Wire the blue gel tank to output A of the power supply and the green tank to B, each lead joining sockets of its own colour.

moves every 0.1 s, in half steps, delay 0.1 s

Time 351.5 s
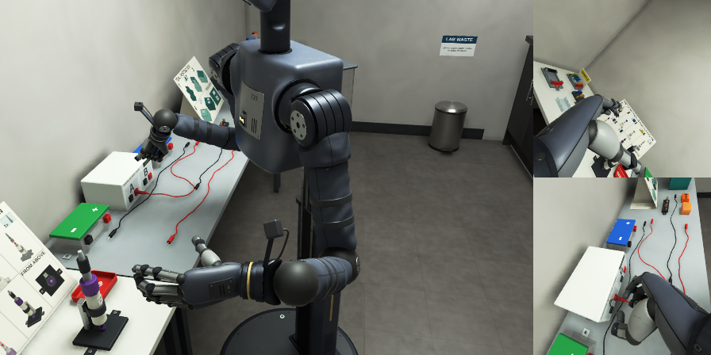C530 R389677588435574482516537592013t517527606i518567608m506544574r490540566l479539560e486664595 L455624397429506571571502571096t515512623i521394624m504394625r487393622l472396602e537668440

L502500498
R499498496 L505500497
hold
hold
hold
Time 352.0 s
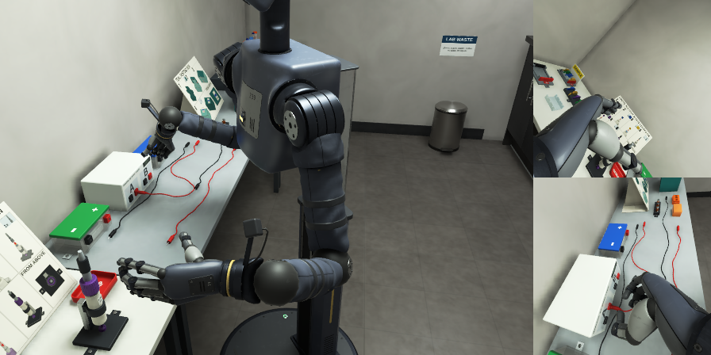C530 R392676592434574485520537591013t517527606i518567608m506544574r490540566l479539560e489664596 L450624400433506574574502567096t515512623i521394624m504394625r487393622l472396602e534668439

hold
R505510491t500505500i500495500
R511520477
R516536462i500495500
R514550447502500498500i500496500e515504478
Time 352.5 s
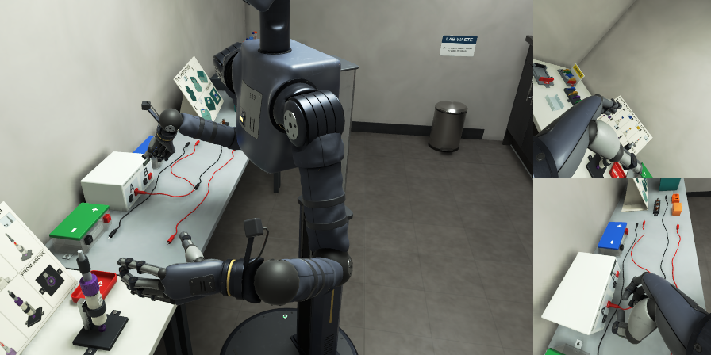C530 R393679589434574485520537591006t517531606i518563608m506543574r490540566l479539560e492664593 L450624400433506574574502567096t515512623i521394624m504394625r487393622l472396602e534668439

R505564436505500493500e494506489
R492572430507498491500t500502500e469510489
R476576430510498487500t501500499i501498499e452518471
R464574430512498486500t501505498i501494497m500500498r500500498l500501498e439524450
R452566428513498484500t501500500i500499500m499500500r500500501l500501500e424524440
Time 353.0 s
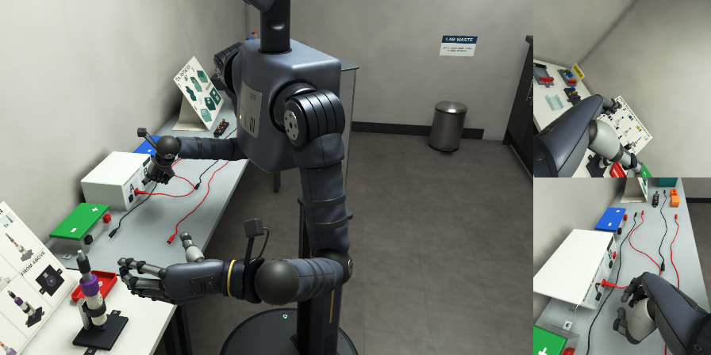C530 R392696574439579489521530593003t517534606i518559608m507544574r490540566l479539560e487667589 L450624400433506574574502567096t515512623i521394624m504394625r487393622l472396602e534668439

R444556427515498484500t500504499i500497499m500500498r500500499l500500499e415518435
R438544424517498480500t499499501i499503501m500500501r500500501l500500501
R439534420517496478500
R455518421517496478500t500498501
R477506426517498482500i500501501l501500500
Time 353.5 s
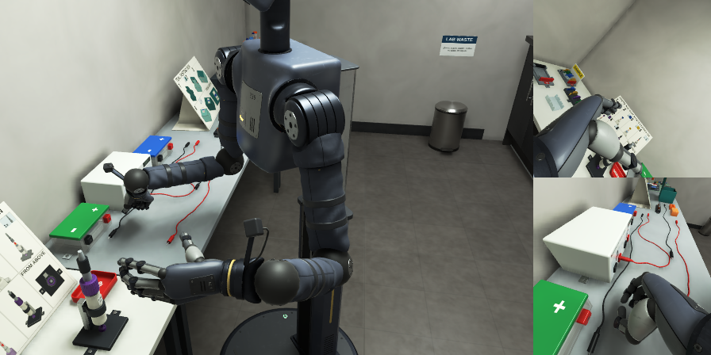C530 R378710554453588500523512597000t517535606i518558607m506543574r490540566l478539559e464670569 L450624400433506574574502568096t515512623i521394624m504394625r487393622l472396602e534668439

R494506447512498486500
R503512468507498491500
hold
hold
R500500502
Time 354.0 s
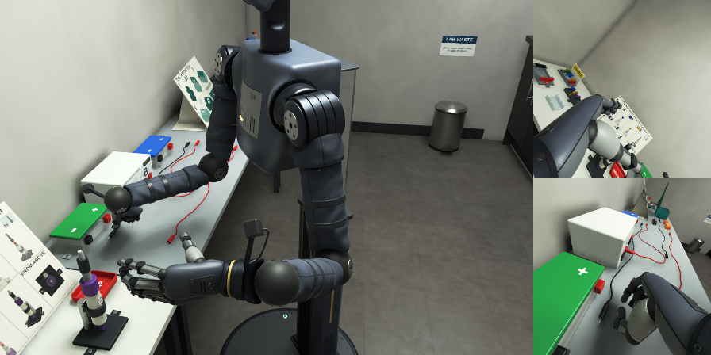C530 R376713542463593508522500598002t518535606i518559608m506543574r490540566l479539559e455669557 L450624400433506574574502567096t515512623i521394624m504394625r487393622l472396602e534668439

hold
R498502500
R488506500
R474512500
R460520500500502500500
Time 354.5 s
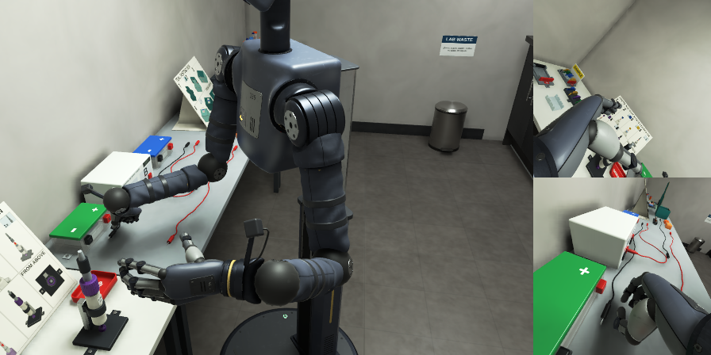C530 R374714542463593508522500598002t518535606i518559608m506543574r490540566l479539559e454668557 L450624400433506574574502567096t515512623i521394624m504394625r487393622l472396602e534668439

R455528501
R464530501
R477528503
R488524502
R496522501
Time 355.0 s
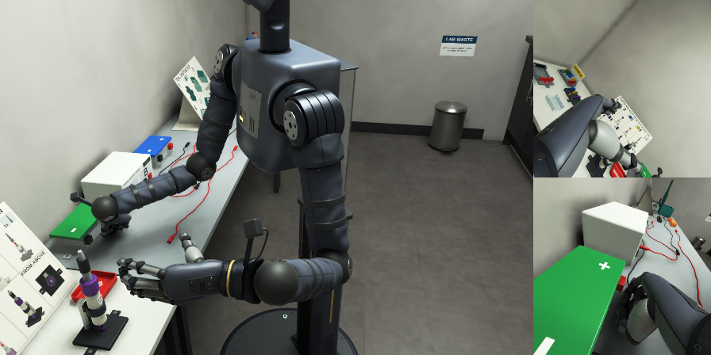C530 R365721543463593509523500597002t518535606i518559608m506543574r490540566l479539559e446665553 L450624400433506574574502567096t515512623i521394624m504394625r487393622l472396602e534668439

R506516499e497500504
R519510495
R527504494
R531502493
R533500493
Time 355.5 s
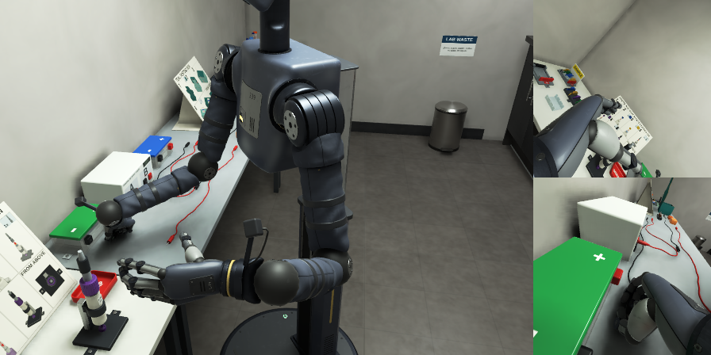C530 R369724542463593508523500597002t518535606i518559608m506543574r490540566l479539559e447666554 L450624400433506574574502567096t515512623i521394624m504394625r487393622l472396602e534668439

R533498493
R521488495
R508476497
R494462501
R485456504
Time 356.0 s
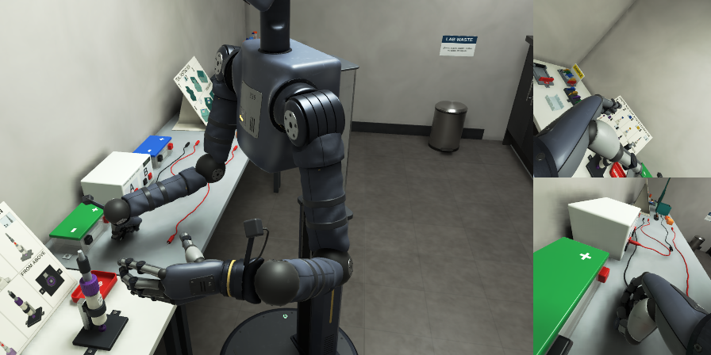C530 R374719541463593508523500597002t518535606i518559608m506543574r490540566l479539559e453668555 L450624400433506574574502567096t515512623i521394624m504394625r487393622l472396602e534668439

R483460504
R489472504
R493484503
hold
hold
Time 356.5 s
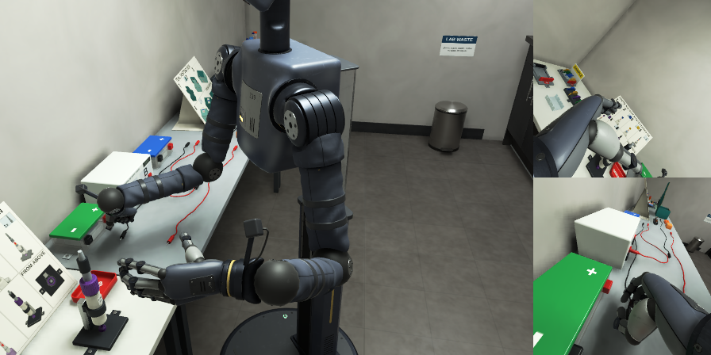C530 R371713541463593508523500597002t518535606i518559608m506543574r490540566l479539559e451667555 L450624400433506574574502567096t515512623i521394624m504394625r487393622l472396602e534668439

hold
R500502500500492500500t500493501i499508500
R502502502500482500500
R504502503500470502500
R504502503500460502500t500498500e522510556
R506502501500452502500
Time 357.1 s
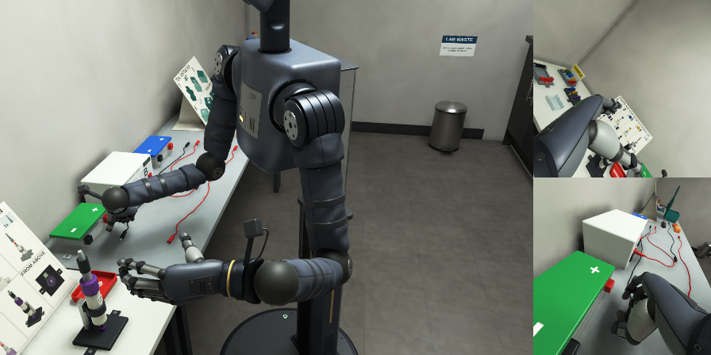C530 R372713541462592502507500600012t518528607i518567608m506543574r490540566l479539559e454669563 L450624400433506574574502567096t515512623i521394624m504394625r487393622l472396602e534668439

R506502501499446504500
R508502499499442504500
R508500499499442504500e524490586
R508498499497442504500e517482591
R508498501497442504500e513476593
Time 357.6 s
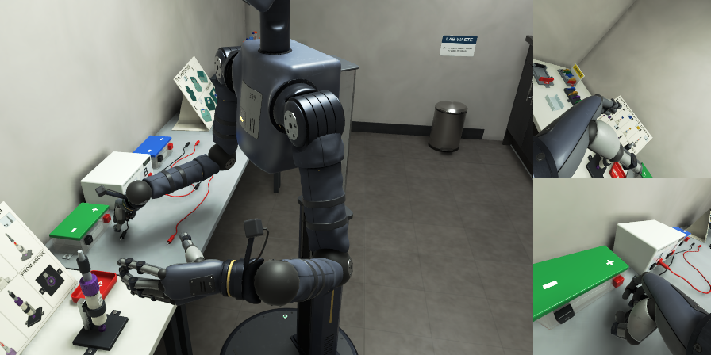C530 R373713540462591485462500593013t518528607i518567608m506543574r490540566l479539559e460669579 L450624400433506574574502567096t515512623i521394624m504394625r487393622l472396602e534668439

R510496503497442504500e509470592
R509494507498442502500e502462593
R511492510496442501500e494452594
R510490514496444501500e486440595
R510490518496444501500e478430592
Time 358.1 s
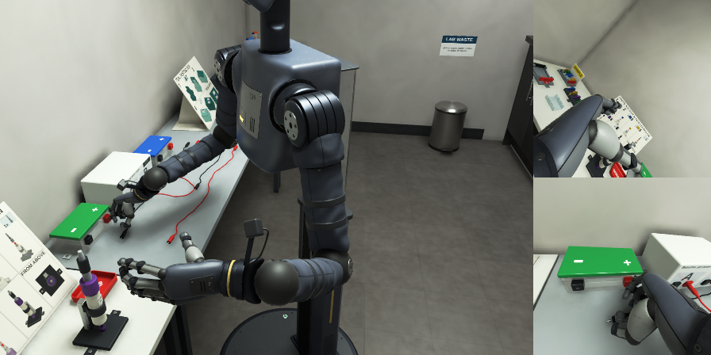C530 R376712541474590465420500560013t518528607i518567608m506543574r490540566l479539559e461660604 L450624400433506574574502567096t515512623i521394624m504394625r487393622l472396602e534668439

R507492521496444501500e469424584
R505498523496448501500e467426570
R503504521496456501500e466434552
R502512514498468500500
R499514510498480500500
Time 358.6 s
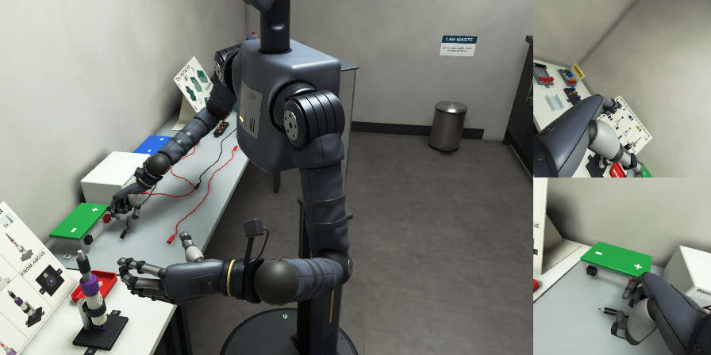C530 R379711545493589454401500516013t518528607i518567608m506543574r490540566l479539559e454641624 L450624400433506574574502567096t515512623i521394624m504394625r487393622l472396602e534668439

R499508504500490500500
hold
hold
hold
R498512490
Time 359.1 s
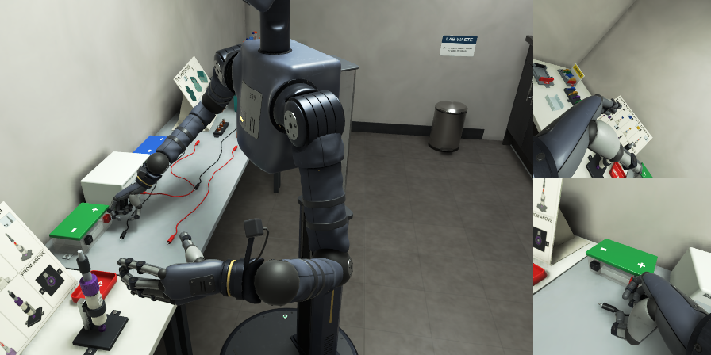C530 R379713547497589454400500506013t518528607i518567608m506543574r490540566l479539559e451638625 L450624400433506574574502567096t515512623i521394624m504394625r487393622l472396602e534668439

R495526479498498500500
R494540475
R494546475
R496542483
R499532494
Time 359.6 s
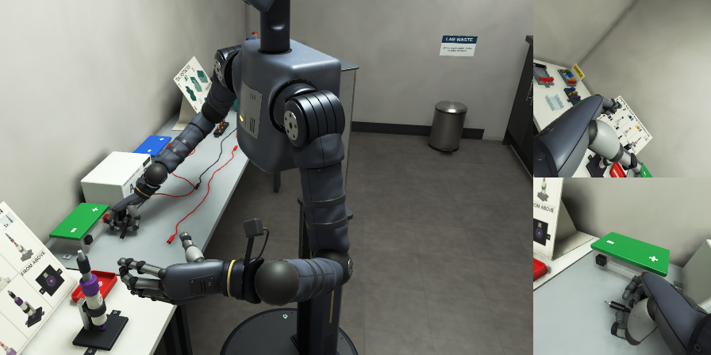C530 R378722541498588453400500505013t518528607i518567608m506543574r490540566l479539559e451645619 L450624400433506574574502567096t515512623i521394624m504394625r487393622l472396602e534668439

R500516500
hold
R500504502502500500500
Rt499499500
hold
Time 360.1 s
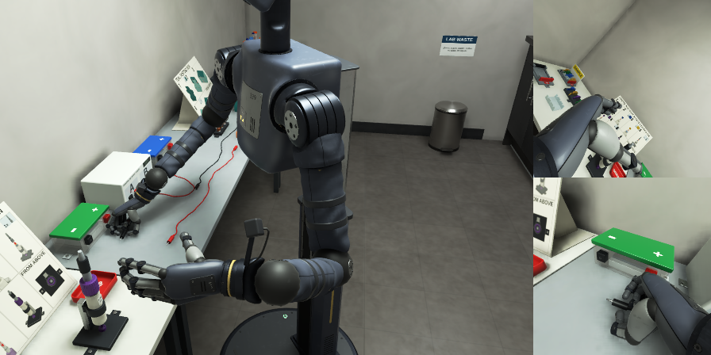C530 R378724541497588453400500505012t518528606i518567608m506543574r490540566l479539559e451647617 L450624400433506574574502567096t515512623i521394624m504394625r487393622l472396602e534668439

Rt499502500i500498500
Rt499505500i500495500
hold
Ri500495500
Ri501495500
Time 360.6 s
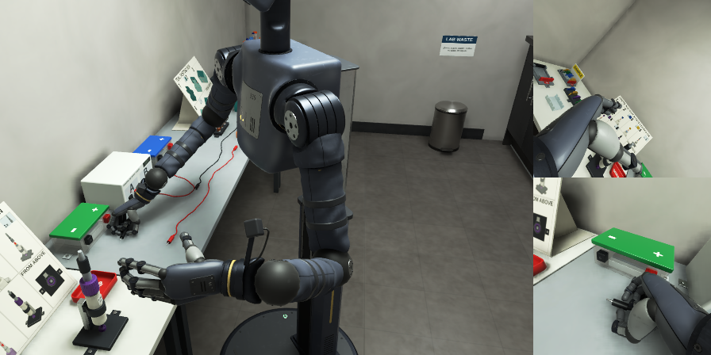C530 R378724541497588453400500505006t518532606i518562607m506543574r490540566l479539559e451647617 L450624400433506574574502567096t515512623i521394624m504394625r487393622l472396602e534668439

Rt500502500
Rt500502500i501496500
Rt500503500i499500500
Rt499500500i500499500
Rt500502498i501497498m500500497r500500497l500500498
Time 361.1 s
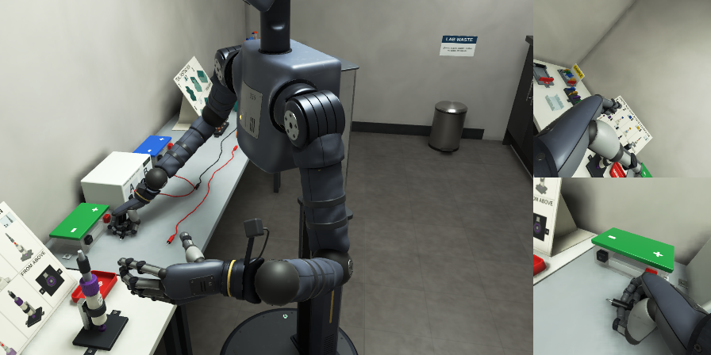C530 R378724541497588453400500505002t518534606i518558608m506543574r490540566l479539559e451647617 L450624400433506574574502567096t515512623i521394624m504394625r487393622l472396602e534668439

Ri501496498
Rt500504499i500495499m500500497r500500497l501500497
Rm500500497r500500497
Rm500500497r500500497l501501498
Ri501496498m500500497r500500497l500500498
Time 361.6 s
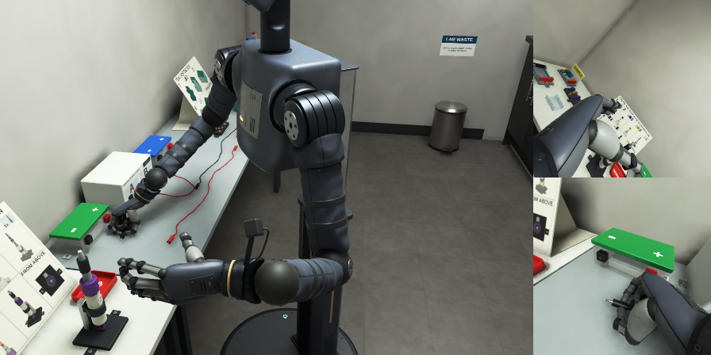C530 R378724541497588453400500505001t518534606i518557608m506544569r490540562l479539556e451647617 L450624400433506574574502567096t515512623i521394624m504394625r487393622l472396602e534668439

Rt500505498i501495497m500500497r500500497l500500498
R504496503t501513493i502488492r500501498l500501498
R506484503500504500500t502521487i504480486m500501498
R511476508499510504500t503521487m500501498r500501499l500501499
R520476513501518506500t504517490i498485491m500500497r500501498l500501498
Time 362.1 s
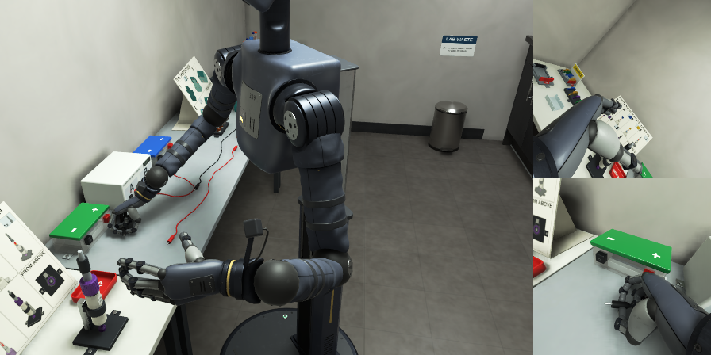C530 R378722542496588453400499507000t515535606i522555607m506544565r490541559l479541553e452647618 L450624400433506574574502567096t515512623i521394624m504394625r487393622l472396602e534668439

R529480521501528506500t505513493i501489493m500500497
R532484527503534508500t504514492i502487492m500501498l500501498e580524492
R532488533504536511500t504517490i504485490r499501499
R529490535504536511500t503520488i504483488
R525492534505538509500t504522486i505480486r499502499
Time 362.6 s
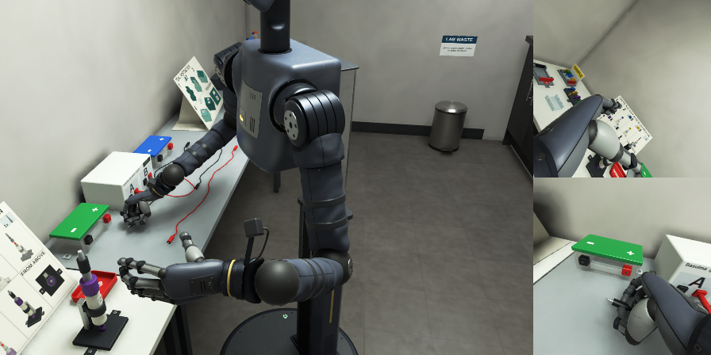C530 R386717550475588460408491537001t518535606i519556607m506545562r490542556l478542551e475653615 L450624400433506574574502567096t515512623i521394624m504394625r487393622l472396602e534668439

R521490533507538509500t503524483i505478483
R518490531507538509500t504525482i506477482r500501500e555524460
R514490530507538507500
R508488529509536507500
R506486529509536507500t503522485i505479484
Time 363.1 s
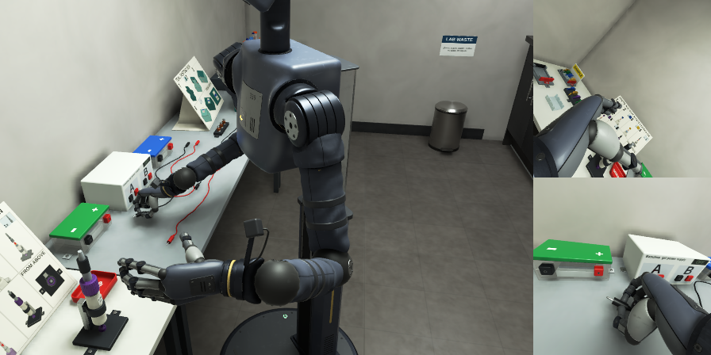C530 R390715558459588476424482563000t519536605i519556607m506545562r490543556l478542550e487658607 L450624400433506574574502567096t515512623i521394624m504394625r487393622l472396602e534668439

R504486529509538507500t503524483i506477481
R500488528509538505500t503523484i506478482
R498488530509538505500t502520488i504481486r500500499
R496488530510536503500t502519488e492518456
R496488528510536503500t501515492i503485490m500500499e474514472
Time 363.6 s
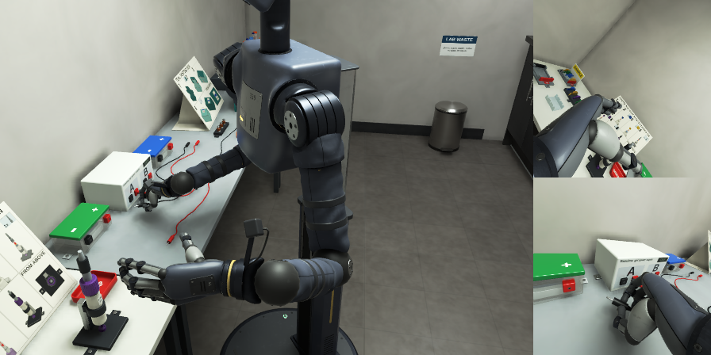C530 R389711568449586501454472584000t519536605i519556608m506545562r490543555l478542550e492665591 L450624400433506574574502567096t515512623i521394624m504394625r487393622l472396602e534668439

R494490527510538503500t501511494i502488492e465514479
R494494529512538502500t501510494i502489493e464516472
R494496527512538502500t501511494m500500501e457514477
R494498527510536499500e455512475
R494502529510536499500t502512493i501488492e461510466
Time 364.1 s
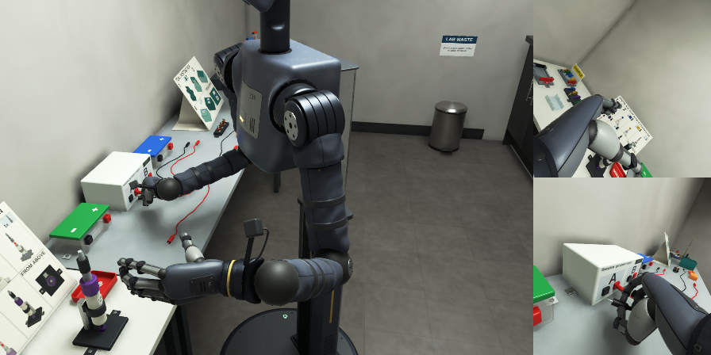C530 R388709576451584524482463591001t518535606i520556608m506545562r490543555l478542550e484668586 L450624400433506574574502567096t515512623i521394624m504394625r487393622l472396602e534668439

R496510528510538499500t502511494i501489493e462510456
R496514528510538499500
R496520524510534498500
R495524519508528497500
R496524514506520499500
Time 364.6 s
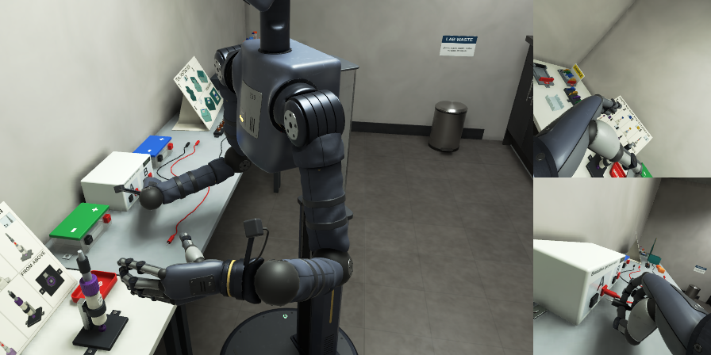C530 R387713584465581547513454588001t518535606i520556607m506545562r490543555l478542550e472671574 L450624400433506574574502567096t515512623i521394624m504394625r487393622l472396602e534668439

R495522509502510498500
R497516506500504498500
R498506502
hold
hold
R498500498498502498500
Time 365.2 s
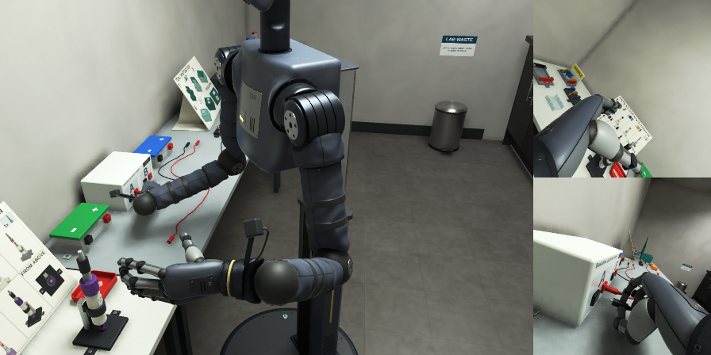C530 R387716586468580550518453587001t518535606i520556607m506545562r490543555l478542550e468671571 L450624400433506574574502567096t515512623i521394624m504394625r487393622l472396602e534668439

R494500497499506494500
R490498497498510490500
R487498494498512488500
R487500494498510490500
R490500497497508492500
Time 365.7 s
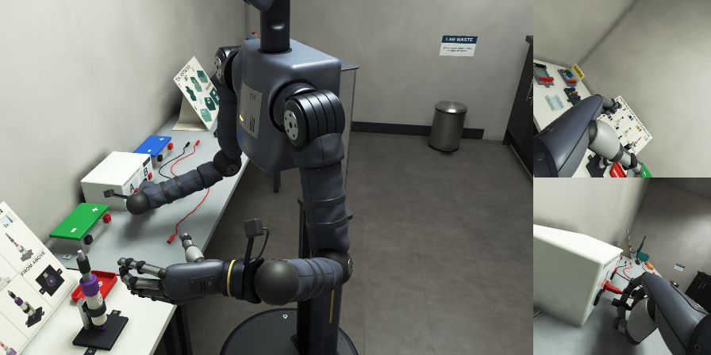C530 R385716585477583551520453586001t518535606i520556607m506545562r490543555l478542550e464670568 L450624400433506574574502567096t515512623i521394624m504394625r487393622l472396602e534668439

R490498501
R488498502
R487500504
R489500504
R492500503
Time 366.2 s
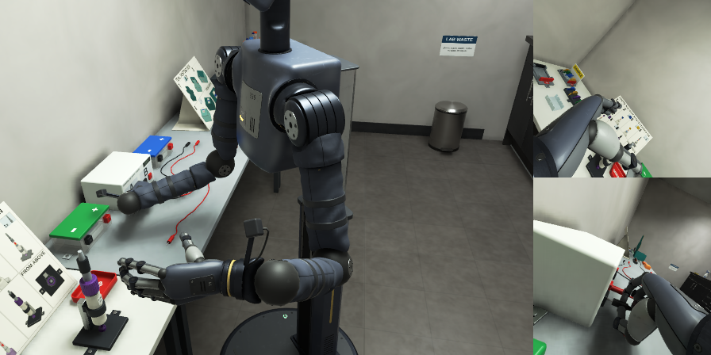C530 R382717585482584550521453586001t518535606i520556607m506545562r490543555l478542550e459670566 L450624400433506574574502567096t515512623i521394624m504394625r487393622l472396602e534668439

Rt503514493i502486491
Rt503517491i502484489
Rt504519488i504482487
Rt504523485i504479484
R494500501t504525483i505477482
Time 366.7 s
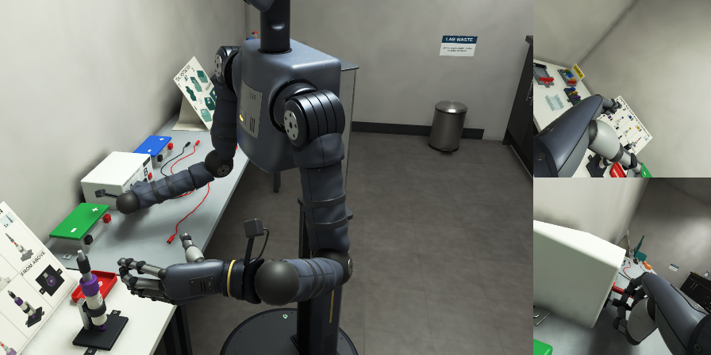C530 R381717585482584550521453586001t518535605i519556607m506545562r490543555l478542550e458670566 L450624400433506574574502567096t515512623i521394624m504394625r487393622l472396602e534668439

R488500500i506478482
R484500500
R482500499
R480500499
R478500501
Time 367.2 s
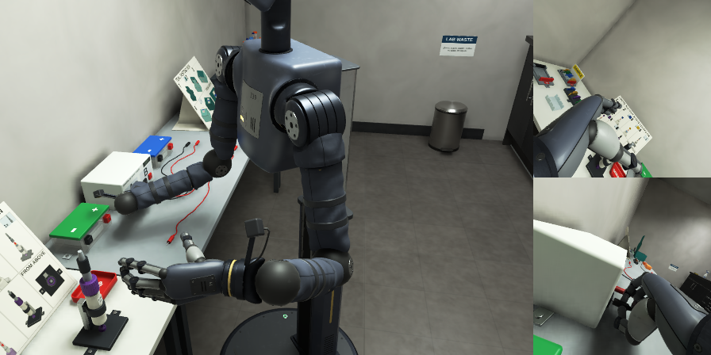C530 R380717585482584551521453586000t517536605i519556607m506545562r490543555l478542550e456669565 L451624400433506574574502567096t515512623i521394624m504394625r487393622l472396602e534668439

R482502499
hold
hold
hold
R490500501t504519489i504481487
R494498501t502507497i502492496
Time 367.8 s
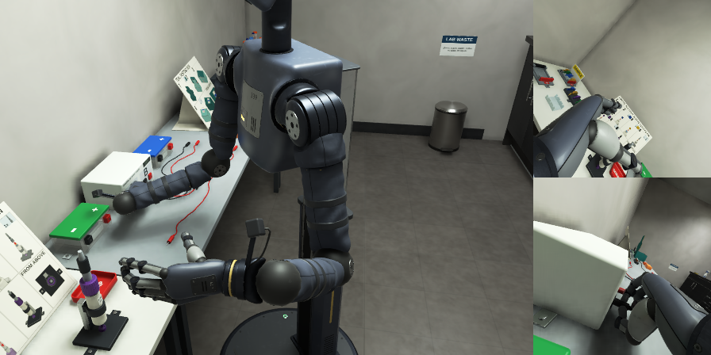C530 R379717585482584551522453586000t517536605i519557607m506545562r490543555l478542550e455669565 L451624400433506574574502567096t515512623i521394624m504394625r487393622l472396602e534668439

R496498501t500499500i500501500
R498500502t500498500i499502500
R500500502t500497500i499502500
Rt500495501i499503499
Rt500492500i499508499m500499505r500498504l500498504
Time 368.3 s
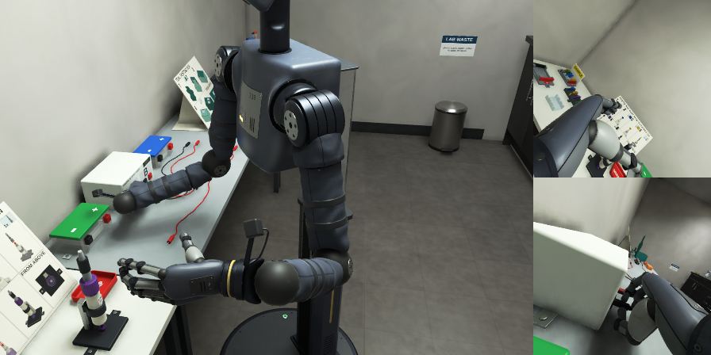C530 R379717585481584550521453586004t516533605i518560608m506545562r490543555l478542550e456669565 L450624400433506574574502568096t515512623i521394624m504394625r487393622l472396602e534668439

Rt500495501i499507500m500498507r500499503l501497504
Rt501498500m500498507r500498506l500499504
Ri500500501m500500506l500500502
Rm500500505l500500502
Rr500500502
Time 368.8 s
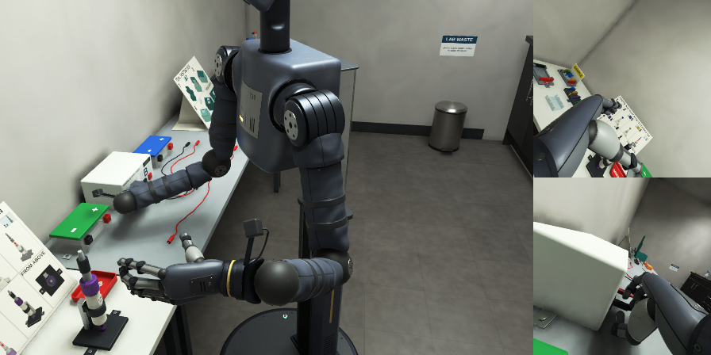C530 R379717585482584550521453586013t517527606i517567608m506543572r490540562l478540555e456669565 L450624400433506574574502567096t515512623i521394624m504394625r487393622l472396602e534668439

R502494498r500500502l500500502
R507482497498496498500r500500502
R510470498495488495500r500500502l501500502
R516460502489478490500r500500502
R521452509486468488500e553504562
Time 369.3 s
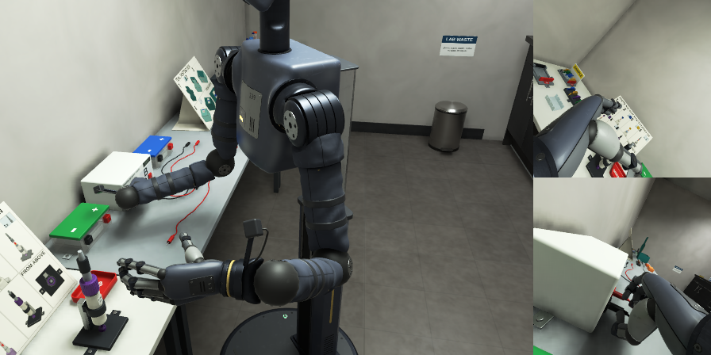C530 R381711585481587545512456589012t517527606i517566608m506543574r490540565l479540558e462670570 L450624400433506574574502567096t515512623i521394624m504394625r487393622l472396602e534668439

R524446514482458483500l500500501
R526448516479454481500l500499501
R526450516479452481500
R524456516478452483500
R524460518478452483500e546468584
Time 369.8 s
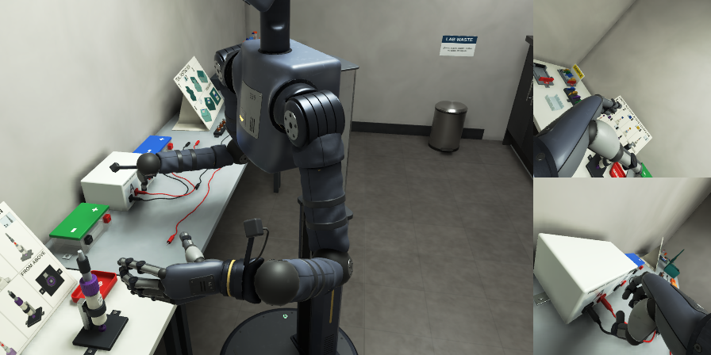C530 R387699587482596522472473592012t517527606i517566608m506543574r490540566l478539559e474668586 L450624400433506574574502567096t515512623i521394624m504394625r487393622l472396602e534668439

R523464520478452483500e542460585
R523470520478452483500e538456582
R523476520476452484500e539452577
R523480520476452484500e538446574
R524484518474454484500e534442568
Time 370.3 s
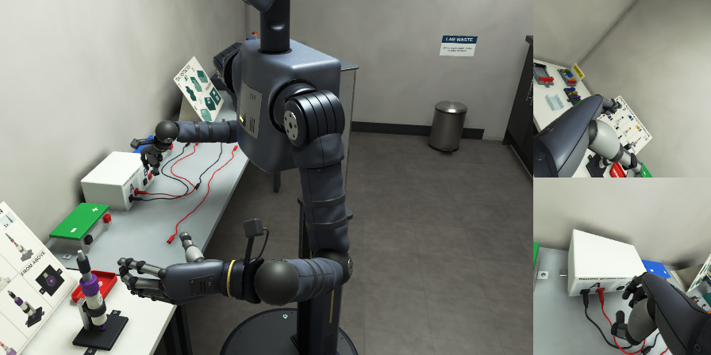C530 R394691591493600496432498573012t517527606i517566608m506543574r490540566l478539559e486658608 L450624400433506574574502567096t515512623i521394624m504394625r487393622l472396602e534668439

R523490520472454484500
R523496522470454485500
R525500522468456487500
R529506524466458487500
R532512527463460489500
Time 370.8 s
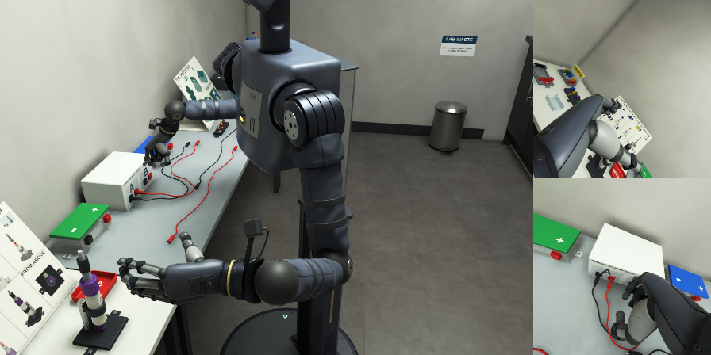C530 R401689596513595472410524536012t517527606i517566608m506543574r490540566l478539559e494642624 L450624400433506574574502567096t515512623i521394624m504394625r487393622l472396602e534668439

R538520532459464492500
R546532541454470497500
R555542551455480505500
R566552556464494513500
R572558557481508521500
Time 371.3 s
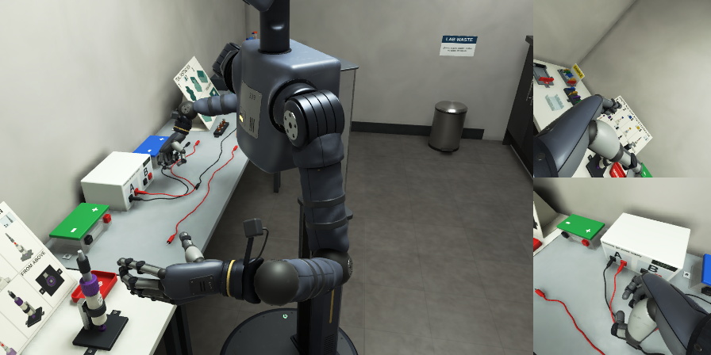C530 R414697606526579444405532500012t517527606i517566608m506543574r490540566l478539559e500634628 L450624400433506574574502567096t515512623i521394624m504394625r487393622l472396602e534668439

R574558558500518530500
R566552548516520531500
R549542536526518528500
R531530521525514522500
R517522511518508513500
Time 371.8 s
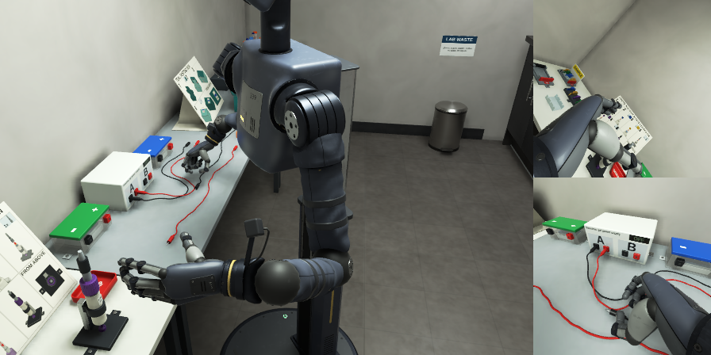C530 R429710619497585448401506516012t517527606i517566608m506543574r490540566l478539559e519641610 L450624400433506574574502567096t515512623i521394624m504394625r487393622l472396602e534668439

R506514503511504508500
hold
hold
hold
R497510495
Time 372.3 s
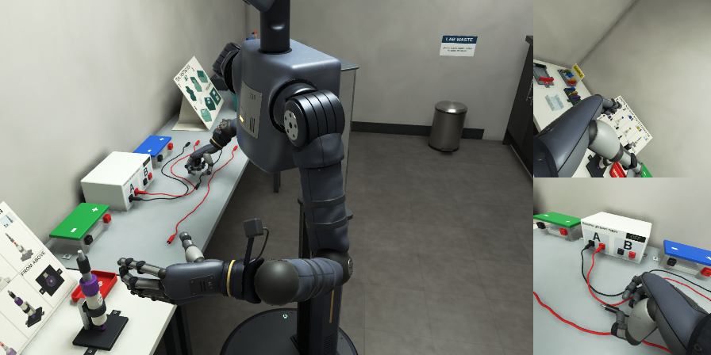C530 R430713620491588454402500519012t517527606i517566608m506543574r490540566l478539559e523643604 L450624400433506574574502567096t515512623i521394624m504394625r487393622l472396602e534668439

R494522489
R492534485
R492540485
R494538489
R497528495
